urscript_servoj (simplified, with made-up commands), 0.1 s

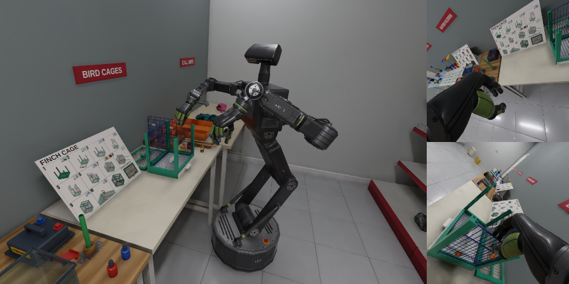R joints 88 62 -95 123 60 -35 18, 476 -135 236, 33 10 -94, 55 79 27, 15, tips 15 31 125, 24 62 125, 6 61 125, -10 40 66, -22 39 60. L joints 139 96 -110 122 85 -85 27, 374 409 355, -1 1 -100, -100 0 1, 23, tips 15 -28 124, 23 -65 126, 6 -66 125, -10 -40 66, -21 -38 59. Torso joints 471. Base. Camera 607 1142 691, -24 -88 -41, -97 24 5
right: servoj([1.5403, 1.0873, -1.6621, 2.1456, 1.0396, -0.6041, 0.3088])
right: rq_move(215)
right: set_thumb([0.015, 0.031, 0.125])
right: set_index([0.024, 0.062, 0.125])
right: set_middle([0.006, 0.061, 0.125])
right: set_ring([-0.010, 0.040, 0.066])
right: set_little([-0.022, 0.039, 0.060])
left: servoj([2.4345, 1.6726, -1.9195, 2.1346, 1.4822, -1.4785, 0.4634])
left: rq_move(195)
left: set_thumb([0.015, -0.028, 0.124])
left: set_index([0.023, -0.065, 0.126])
left: set_middle([0.006, -0.066, 0.125])
left: set_ring([-0.010, -0.040, 0.066])
left: set_little([-0.021, -0.038, 0.059])
set_torso([0.471])
set_base([0.000, 0.000, 0.0000])

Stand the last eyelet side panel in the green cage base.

right: servoj([1.6068, 1.0926, -1.6357, 2.1522, 1.1481, -0.6520, 0.2645])
right: rq_move(216)
right: set_thumb([0.015, 0.032, 0.125])
right: set_ring([-0.010, 0.040, 0.065])
right: set_little([-0.021, 0.039, 0.059])
left: set_little([-0.021, -0.039, 0.059])
